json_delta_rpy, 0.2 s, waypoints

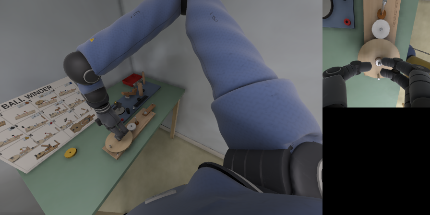R 508 32 84, -2 0 -100, -85 -52 2, 21, tips 0 -22 159, 15 21 160, -15 21 160. Base. Camera 129 -40 577, 63 -32 -70, -45 -89 0

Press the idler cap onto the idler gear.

{"arm": {"position": {"x": 35.2, "y": 4.1, "z": 12.8}, "rotation": {"roll": -0.5, "pitch": -0.2, "yaw": -6.5}, "thumb": {"thumb_x": 0.0, "thumb_y": 0.2, "thumb_z": 0.0}, "index": {"index_x": 0.0, "index_y": 0.3, "index_z": 0.4}, "middle": {"middle_x": 0.0, "middle_y": 0.1, "middle_z": -0.1}}}
